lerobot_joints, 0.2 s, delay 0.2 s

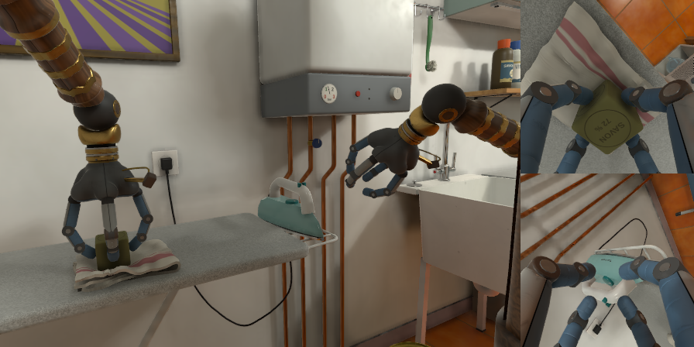R joints -88 -31 22 144 -31 -89 -40, 421 -39 1020, 75 9 -66, -20 97 -9, 50, tips 0 -35 179, 35 0 179, 0 35 179, -35 0 178. L joints 83 90 -125 105 80 -57 24, 491 580 937, -1 0 -100, -100 1 1, 57, tips 0 39 178, 38 0 178, 0 -38 178, -38 1 178. Torso joints 500. Camera -235 591 1181, 88 -44 -15, -45 -89 -4
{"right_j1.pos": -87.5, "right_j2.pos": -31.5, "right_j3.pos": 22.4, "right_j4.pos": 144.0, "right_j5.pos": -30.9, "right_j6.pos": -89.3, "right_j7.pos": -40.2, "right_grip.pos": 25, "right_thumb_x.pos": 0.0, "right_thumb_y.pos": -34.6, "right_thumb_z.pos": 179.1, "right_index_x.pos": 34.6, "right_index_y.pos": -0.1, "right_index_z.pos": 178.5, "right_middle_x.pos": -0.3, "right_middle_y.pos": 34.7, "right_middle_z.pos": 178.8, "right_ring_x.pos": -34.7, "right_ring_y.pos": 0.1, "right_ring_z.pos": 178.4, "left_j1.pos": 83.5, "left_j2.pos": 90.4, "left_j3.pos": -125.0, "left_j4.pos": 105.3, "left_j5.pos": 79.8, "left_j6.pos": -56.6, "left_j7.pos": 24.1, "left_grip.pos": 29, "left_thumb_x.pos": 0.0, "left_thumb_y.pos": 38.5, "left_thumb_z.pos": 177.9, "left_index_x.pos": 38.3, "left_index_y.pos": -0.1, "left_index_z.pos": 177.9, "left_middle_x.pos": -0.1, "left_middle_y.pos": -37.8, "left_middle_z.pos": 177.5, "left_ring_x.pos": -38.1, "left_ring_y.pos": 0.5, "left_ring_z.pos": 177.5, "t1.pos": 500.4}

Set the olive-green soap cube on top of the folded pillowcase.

{"right_j1.pos": -87.6, "right_j2.pos": -31.4, "right_j3.pos": 22.5, "right_j4.pos": 144.1, "right_j5.pos": -30.9, "right_j6.pos": -89.5, "right_j7.pos": -40.3, "right_grip.pos": 25, "right_thumb_x.pos": 0.0, "right_thumb_y.pos": -34.8, "right_thumb_z.pos": 178.3, "right_index_x.pos": 33.8, "right_index_y.pos": -0.1, "right_index_z.pos": 178.5, "right_middle_x.pos": -0.3, "right_middle_y.pos": 34.0, "right_middle_z.pos": 178.9, "right_ring_x.pos": -34.8, "right_ring_y.pos": 0.1, "right_ring_z.pos": 178.4, "left_j1.pos": 83.2, "left_j2.pos": 90.4, "left_j3.pos": -125.3, "left_j4.pos": 105.0, "left_j5.pos": 79.7, "left_j6.pos": -56.2, "left_j7.pos": 24.2, "left_grip.pos": 21, "left_thumb_x.pos": 0.0, "left_thumb_y.pos": 29.3, "left_thumb_z.pos": 174.3, "left_index_x.pos": 23.3, "left_index_y.pos": 0.9, "left_index_z.pos": 170.9, "left_middle_x.pos": 0.7, "left_middle_y.pos": -25.9, "left_middle_z.pos": 172.6, "left_ring_x.pos": -25.1, "left_ring_y.pos": 2.5, "left_ring_z.pos": 172.5, "t1.pos": 500.2}
